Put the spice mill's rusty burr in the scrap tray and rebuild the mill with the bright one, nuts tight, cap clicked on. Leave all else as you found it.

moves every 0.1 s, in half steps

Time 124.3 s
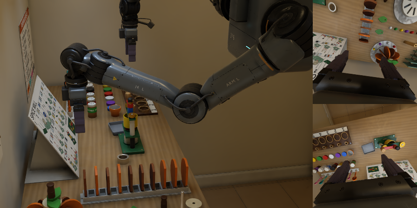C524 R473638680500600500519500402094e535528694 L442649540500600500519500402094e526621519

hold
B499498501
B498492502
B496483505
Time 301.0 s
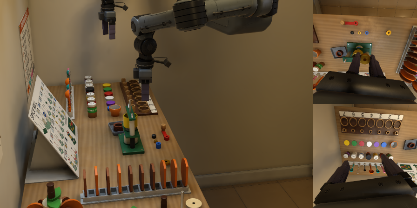C524 R441638769500600500542500409094e498529798 L489665634500600500505500400028e525570577

L425494573501486502500
L437516562500488500500
L451532548500490500500
L471548531501490502500e481526548
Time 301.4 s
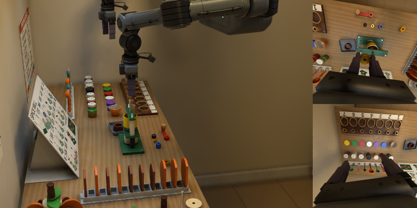C524 R441638770500600500542500409094e498528798 L476667647501600500513500401028e516574595

L484554515500492503500
L494542505
L498522501500498500500
L500508497
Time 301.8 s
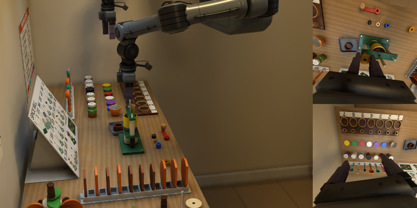C524 R441638770500600500542500409094e498528798 L473676651500600500518500402028e515578599

hold
hold
hold
L500506500
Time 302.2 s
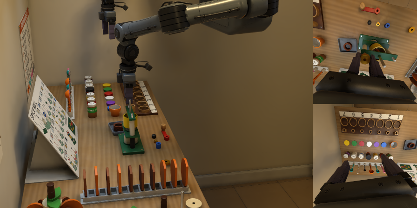C524 R441638770500600500542500409094e498528798 L473677650500600500518500402028e515579599

L500512500
L500512500
L498510501
hold
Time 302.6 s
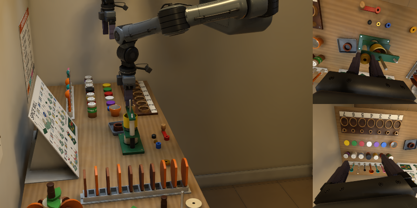C524 R441638770500600500542500409094e498528798 L473680650500600500518500402028e515580600

L500502500
hold
hold
L500504500
L500510500
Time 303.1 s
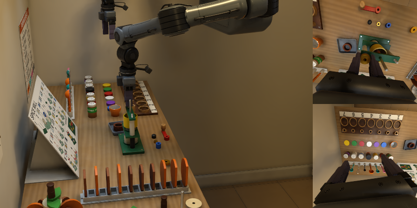C524 R441638770500600500542500409094e498528798 L473680650500600500518500402028e515581600

L501512502
L501510502500508500500
L500504500500546500500
L500502500500588500500e493472508
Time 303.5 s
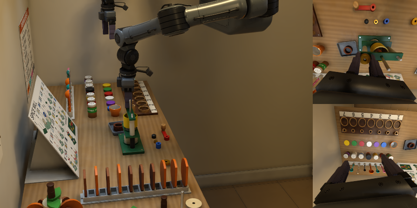C524 R441638769500600500542500409094e498528798 L473682651500600500503500400028e515581601

L500502500500606500500
L502502499500608500500
L502502499500608500500e491466515
L502502499500608500500
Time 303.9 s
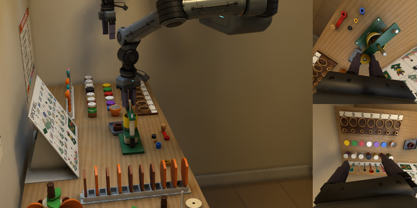C524 R441638769500600500542500409094e498528798 L473682651500600500429500430028e513573603

L502502499500608500500
L502502499500608500500
L500502497500608500500
L500502497498608501500e498490507
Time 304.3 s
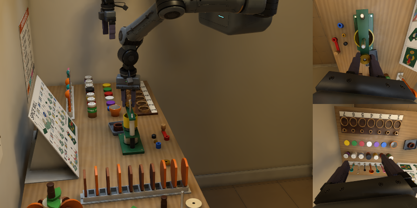C524 R441638770500600500542500409094e498528798 L473682651500600501400500505028e512566606

L499502498498610501500e499506498
L499502498500610500500e498500501
L499502498500608500500e497502500
L499502498498608501500e499506498
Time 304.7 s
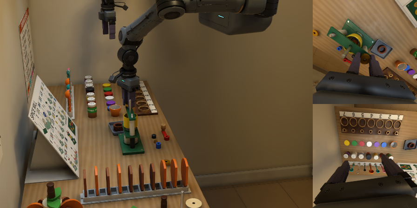C524 R441638770500600500542500409094e498528798 L473682651500600500445500584028e512567607

L499502498498608501500e499506498
L499502498500608500500e497502500
L499502498500608500500e498500501
L499502498498608501500e497498502
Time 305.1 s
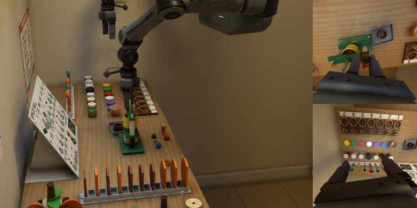C524 R441638770500600500542500409094e498528798 L473682651500600500515500599028e512567607

L499502498500608500500e500504500
L499502498500608500500e499504498
L499502498500610500500e499506498
L500502500500610500500e500504500
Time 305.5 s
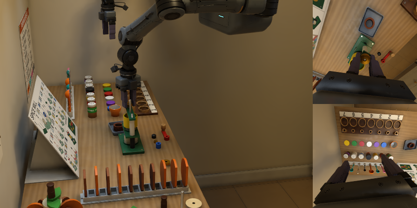C524 R441638770500600500542500409094e498528798 L473682651500600500589500546028e512567607

L500502500501608502500e499496498
L500502500500608500500e498500501
L500502500500608500500e500504500
Re500498500 L500502500500600500510e500498503
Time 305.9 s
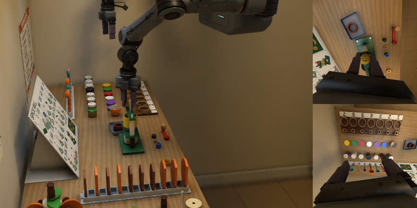C524 R441638769500600500542500409094e498528798 L473682651500600500594500467028e512567607

L500502500500562500500
L500502500500522500500
hold
hold
hold
